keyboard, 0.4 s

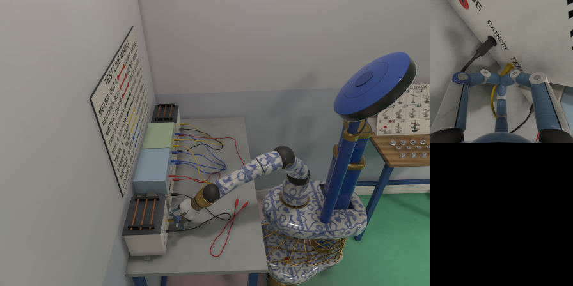R -211 1097 832, -67 74 5, -29 -33 90, 0, tips 0 -10 133, 5 2 130, -7 5 134. Base. Camera 1134, -2 63 78, 100 3 0

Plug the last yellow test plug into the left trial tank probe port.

> d6 z9 thumb 0 -15 8 index 17 10 11 middle -19 11 12
